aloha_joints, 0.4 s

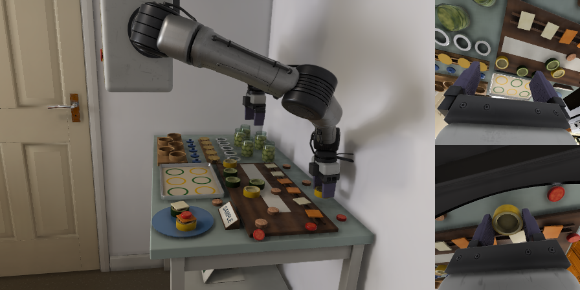R joints 71 29 -108 75 -105 58 -120, 571 -196 55, 8 -1 -100, -11 -99 0, 52. L joints 83 40 -104 113 -103 75 -106, 455 161 210, 0 0 -100, 0 -100 0, 94. Torso joints 600. Base. Camera -38 -1059 495, 26 92 -29, 96 -26 4
[1.441, 0.706, -1.807, 1.966, -1.792, 1.316, -1.845, 1.00, 1.237, 0.511, -1.887, 1.307, -1.837, 1.004, -2.095, 0.56, 0.600, 0.000, 0.000, 0.000]

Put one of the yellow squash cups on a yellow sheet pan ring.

[1.423, 0.762, -1.830, 2.139, -1.866, 1.328, -1.746, 0.94, 1.275, 0.571, -1.941, 1.673, -1.990, 1.076, -1.760, 0.55, 0.600, 0.000, 0.000, 0.000]
